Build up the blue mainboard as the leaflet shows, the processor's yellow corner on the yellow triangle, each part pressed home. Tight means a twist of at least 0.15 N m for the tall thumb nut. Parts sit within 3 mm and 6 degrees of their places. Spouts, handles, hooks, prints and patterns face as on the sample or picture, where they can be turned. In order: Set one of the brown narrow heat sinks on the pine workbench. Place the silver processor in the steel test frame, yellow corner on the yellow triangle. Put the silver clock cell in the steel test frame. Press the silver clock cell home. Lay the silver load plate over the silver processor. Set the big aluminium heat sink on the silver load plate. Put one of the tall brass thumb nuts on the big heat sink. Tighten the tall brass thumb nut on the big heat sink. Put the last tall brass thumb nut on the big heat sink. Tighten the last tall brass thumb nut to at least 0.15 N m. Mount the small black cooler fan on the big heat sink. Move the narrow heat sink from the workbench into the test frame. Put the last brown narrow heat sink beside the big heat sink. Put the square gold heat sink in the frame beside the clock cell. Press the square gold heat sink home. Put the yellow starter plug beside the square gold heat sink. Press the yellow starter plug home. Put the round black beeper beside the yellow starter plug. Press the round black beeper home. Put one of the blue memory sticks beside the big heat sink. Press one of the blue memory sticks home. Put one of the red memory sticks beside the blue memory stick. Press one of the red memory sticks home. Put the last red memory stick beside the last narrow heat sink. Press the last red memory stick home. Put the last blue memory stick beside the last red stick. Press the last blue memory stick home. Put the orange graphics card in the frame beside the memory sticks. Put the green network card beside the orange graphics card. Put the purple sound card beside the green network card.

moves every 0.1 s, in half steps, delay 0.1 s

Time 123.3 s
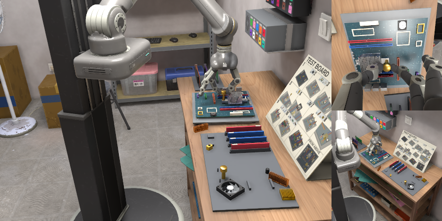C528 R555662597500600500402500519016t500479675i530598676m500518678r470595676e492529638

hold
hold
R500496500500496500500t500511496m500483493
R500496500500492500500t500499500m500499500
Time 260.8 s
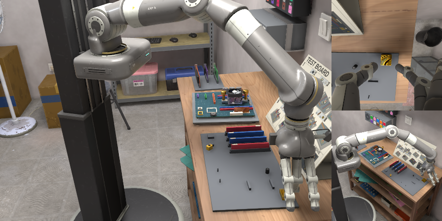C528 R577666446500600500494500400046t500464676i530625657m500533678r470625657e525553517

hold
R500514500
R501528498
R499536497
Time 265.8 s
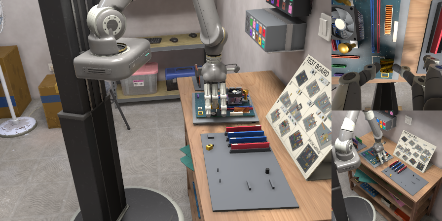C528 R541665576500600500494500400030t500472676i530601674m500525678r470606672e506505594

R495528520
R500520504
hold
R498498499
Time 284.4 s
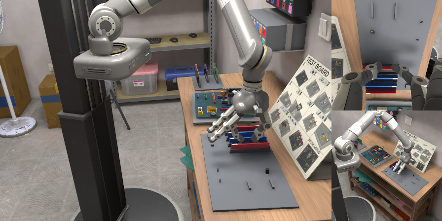C528 R561661495497600501400497503023t500476676i530623659m500522678r470623659e530530567

R544504415
R536510424500498496500
R525520450
R513526475
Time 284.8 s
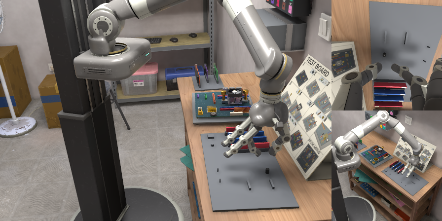C528 R569663477499600501400499502023t500476676i530623659m500522678r470623659e533540553

R504518493
hold
R499500502
R499500502498500499500
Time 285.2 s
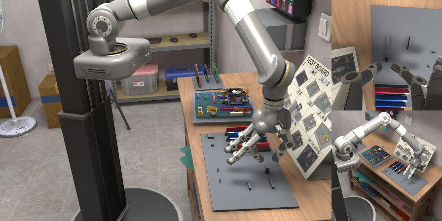C528 R570666475500600501400500502023t500476676i530623659m500522678r470623659e534543549

hold
hold
R501514498
R501528498
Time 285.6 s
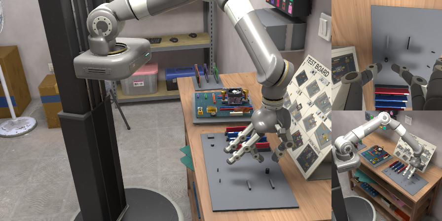C528 R570667475500600500400500502023t500476676i530623659m500522678r470623659e534544549

R500536500
R500536500
R497530501
R500518500
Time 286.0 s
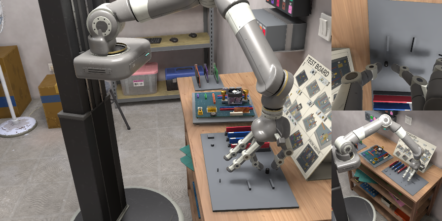C528 R570674475500600500400500502023t500476676i530623659m500522678r470623659e535548548

R500508500
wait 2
R500500500
Rt500505500i500502498m500495500r500502498
Rt500506500
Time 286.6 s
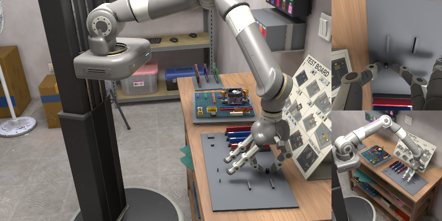C528 R570676475500600500400500502023t500476676i530623659m500522678r470623659e536549548

Rt500506500m500495500
Rt500506500m500494500
Rt500506500m500495500
Rt500506500m500494500
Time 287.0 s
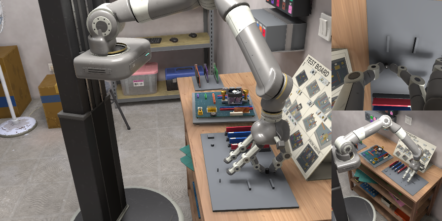C528 R570676475500600500400500502011t500482676i530622660m500517678r470622660e536549548

Rt500503498m500495497
Rt500507496i500499500m500487494r500499500
Rt500511494i500495504m500481490r500495504
Rt500512494i500493506m500481491r500492506
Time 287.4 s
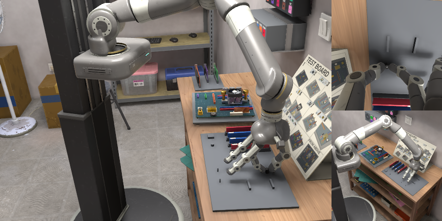C528 R570676475500600500400500502007t500484676i530619662m500515678r470619662e536549548

R500496500t500512495i500494505m500481492r500494505
R500480500i500495503r500496503
R499464502i500496503r500498501
R492452516500498500500i500498501
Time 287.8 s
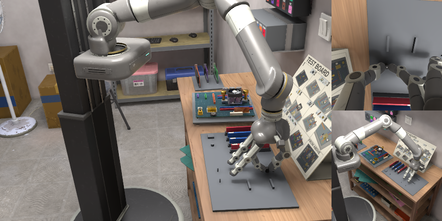C528 R570674475500600500400500502006t500485675i530611668m500514678r470610669e535548548

R487450534500496500500
R479460558500494500500r500496502e490452552
R470476578502490501500i500497502r500494503
R467488590501488503500i500494503r500494503
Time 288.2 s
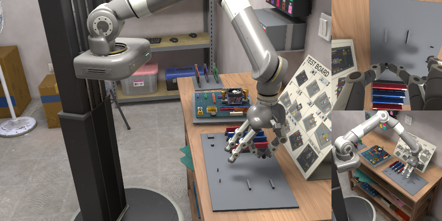C528 R567664482501600500400501499006t500485675i530608670m500514678r470607670e533538556

R464496595499488502500i500495503r500494503
R462500598500488500500r500494503
R462500598502488501500i500496502r500494503
R461500596501488503500
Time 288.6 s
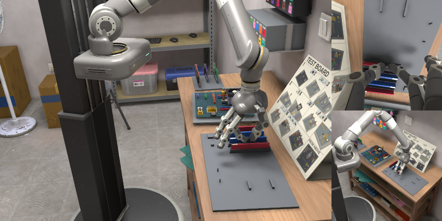C528 R558663506501600499401501488006t500485675i530603673m500514678r470599675e527525573

R463500597501488503500
R462500598502488501500i500497501r500498501
R462500598502488501500
R460500597502488501500
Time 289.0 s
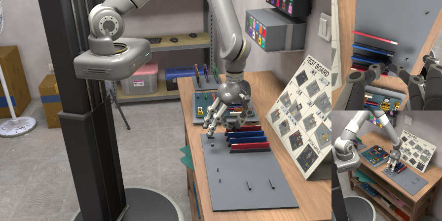C528 R551663525500600500402500480006t500485675i530599675m500514678r470596676e521518582

R462500598500488500500i500497501
R462500598500488500500
R463500597501488503500
R462500598501488503500
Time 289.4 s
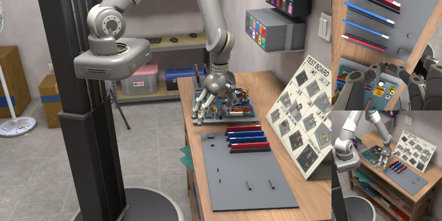C528 R542663547501600500404501471006t500485675i530595676m500514678r470595676e512511593

R462500598502488501500
R461500596502488501500
R463502592500490500500
R466506587500490500500
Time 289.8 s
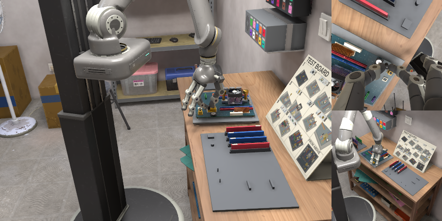C528 R534663569500600500407500462006t500485675i530595676m500514678r470595676e502507604

R471512576502490501500
R481522547502494501500
R492528521
R499520506
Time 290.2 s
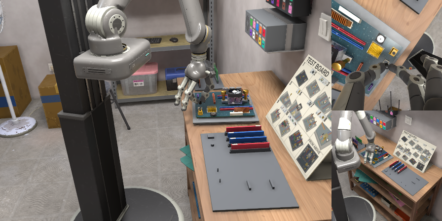C528 R527667586500600500410500456006t500485675i530595676m500514678r470595676e498508612

R500506500
hold
hold
hold
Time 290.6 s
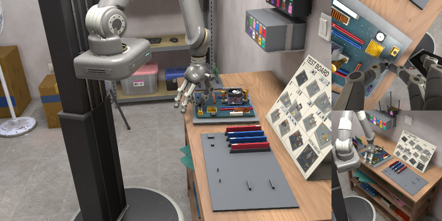C528 R527668586500600500410500456006t500485675i530595676m500514678r470595676e499508611

hold
R500500500499500502500
R500500500496498502500
R502500501
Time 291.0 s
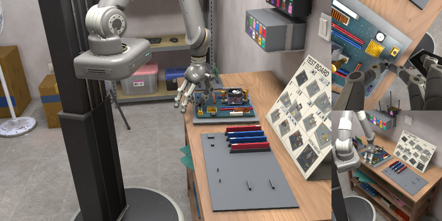C528 R527668586499600499410499456006t500485675i530595676m500514678r470595676e498509613

R502500501498500503500
R503500499
R503500499498500503500
R500500500498500503500
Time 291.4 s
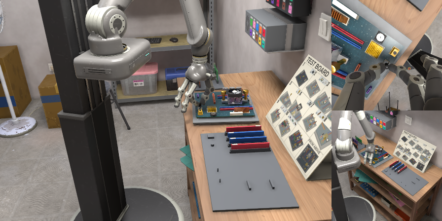C528 R528668586497600498410497456006t500485675i530595676m500514678r470595676e498510615

R502500501496500502500
R502500501496500502500
R502500501498500503500
R503500499498500503500
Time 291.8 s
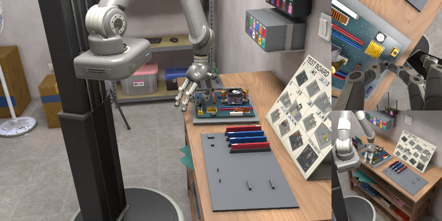C528 R528668586495600495411493456006t500485675i530595676m500514678r470595676e497512619

R501500498498500503500
R500500500498500503500
R502500501498500503500
hold
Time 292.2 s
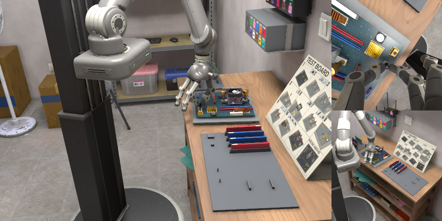C528 R528668586492599494411490456006t500485675i530595676m500514678r470595676e496514621

R500500500
hold
hold
R499506502
R497512501
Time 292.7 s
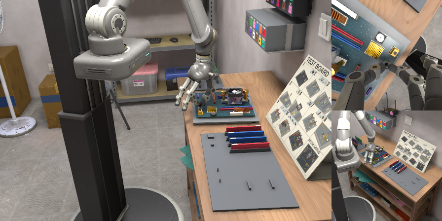C528 R528668586491599494411489456006t500485675i530595676m500514678r470595676e496514622

R498512499498500499500
R500512500
hold
hold
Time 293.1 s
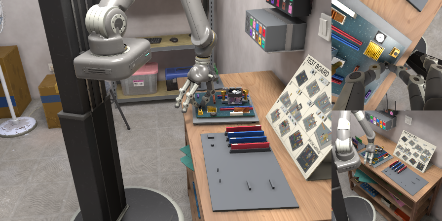C528 R528671586492599493411489456006t500485675i530595676m500514678r470595676e497516622

hold
hold
hold
Rt500506498m500490496
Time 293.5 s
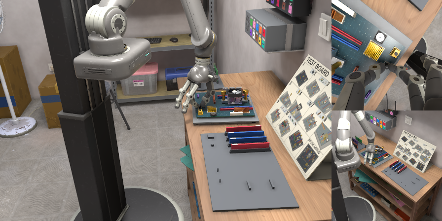C528 R528671586492599493411489456006t500485675i530595676m500514678r470595676e498516622

Rt500499500m500499500
Rt500498500m500501500
Rt500497500m500503500
Rt500497500m500504500
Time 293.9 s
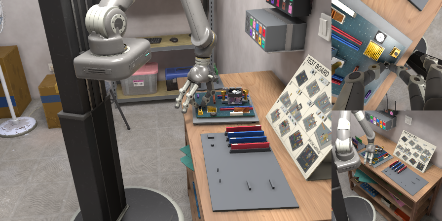C528 R528671586492599493411489456011t500482676i530595676m500516678r470595676e498516622

Rt500494500i500508496m500506500r500508496
Ri500517491m500504500r500517491
Ri500517491r500517490
Ri500516489r500515490
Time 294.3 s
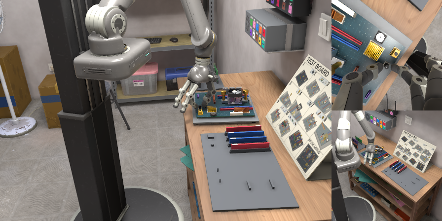C528 R528671586492599493411489456020t500478676i530606671m500521678r470607671e498516622

Ri500514489r500511492
R500494500i500511491r500511491
R498484499i500508494r500508493
R495480497
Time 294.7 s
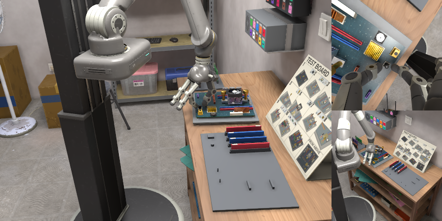C528 R528670586492599493411489456022t500476676i530622659m500521678r470621661e497516622

R490482497r500505496
R486486492503500499500
R479494488504500500500
R478502487
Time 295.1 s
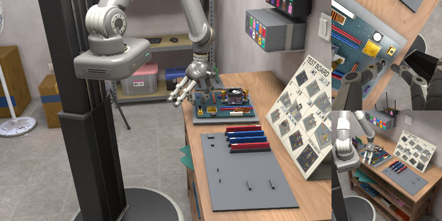C528 R526667585492600494411490456022t500476676i530625657m500521678r470624658e495512620

R484506492503500499500
R488512497
R497516498
R498522499
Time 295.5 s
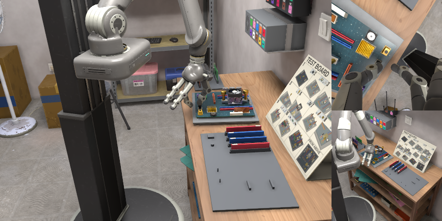C528 R523668584493600496411492456021t500478675i530625657m500521678r470625657e497510616

R497530498
R493536496t500496502
R491542495t500494504
R488544493t500492506
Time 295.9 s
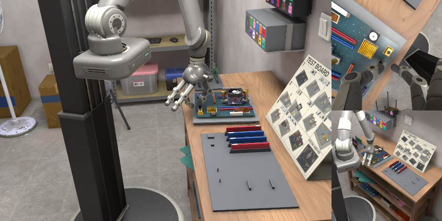C528 R524669584495600497411495456016t500482671i530625657m500521678r470625657e499510614

Rt500490508
R485532491t500487509
R485518491t500486509
R488504493t500485509
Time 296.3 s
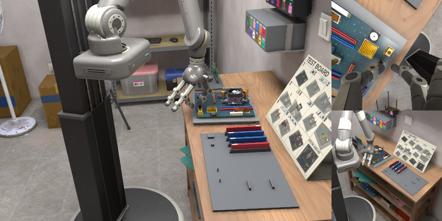C528 R523669584496600498411495456018t500480674i530625657m500521678r470625657e498509613

R491494495t500486507
R498486496
R501478498
R500478500t500503498
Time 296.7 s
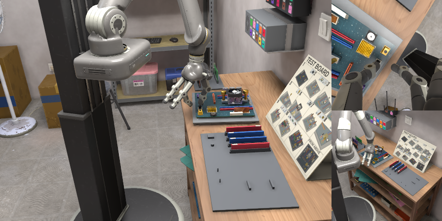C528 R522666583493600496411492456030t500468680i530625657m500521678r470625657e496508615

R500482500t500508496
R502490501
R500496500
hold
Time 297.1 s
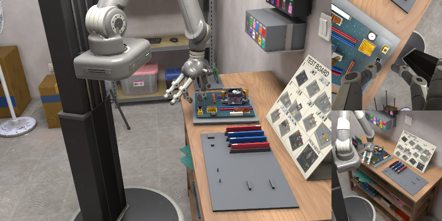C528 R522662583492600496411491456023t500475677i530625657m500521678r470625657e492506616

hold
hold
R512500484500504500500t500493499m500508500
R525498466501508498500t500485499m500517500
R540496445501514498500t500477500m500524500
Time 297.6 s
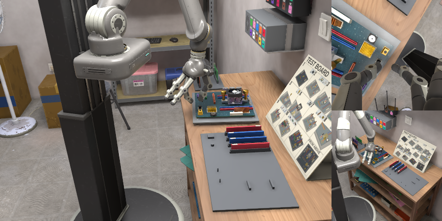C528 R524662581492600496410491458029t500473676i530625657m500525678r470625657e493507616

R552494429502518497500t500473500m500527500
R557494420502518497500t500471500m500528500
R558494418502520497500t500470500m500528500
R558494418500520496500t500472500m500528500
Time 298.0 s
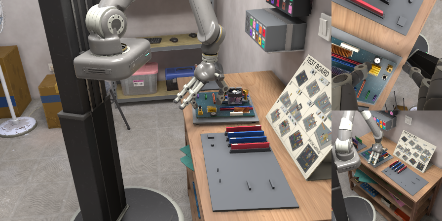C528 R537661563494600499404494472099t500439677i530625657m500561679r470625657e505510606

R558494418500520496500t500478499m500521499
R560494419500520496500t500485499
R560494419500520496500t500491499
R557494420500520496500
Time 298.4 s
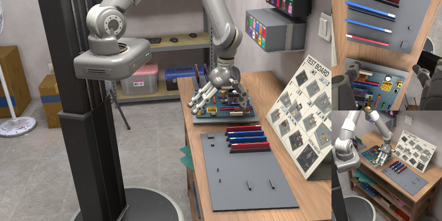C528 R549660547496600500401496485140t500418676i530625657m500581678r470625657e512514599

R556494422500518496500t500498500
R553500427499516495500
R545506436498516496500
R529518459499512497500
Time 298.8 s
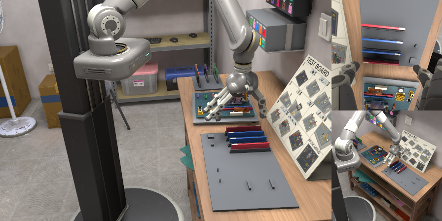C528 R561659530499600500400499499143t500415676i530625657m500582678r470625657e521520590

R514524480
R504516493
hold
hold
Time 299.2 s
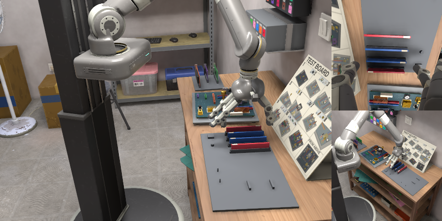C528 R564663526500600500400500503143t500415676i530625657m500582678r470625657e525526586

R500512504
R500524504500498500500
R499534502
R498540499
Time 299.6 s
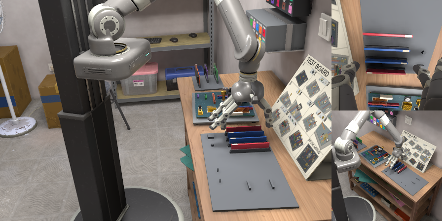C528 R564666527500600500400500502143t500415676i530625657m500582678r470625657e526527586

R498532499
R500520500
R500510500
hold
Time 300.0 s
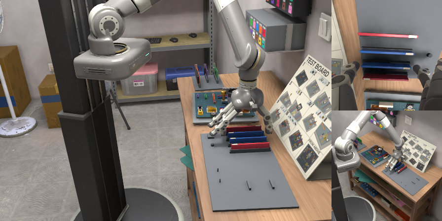C528 R564673527500600500400500502143t500415676i530625657m500582678r470625657e529532585

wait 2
Rt500509500m500491500
Rt500507501m500496501r500499501
Rt500511502i500497502m500483503r500496503
Rt500498500i500500499m500496500r500499500
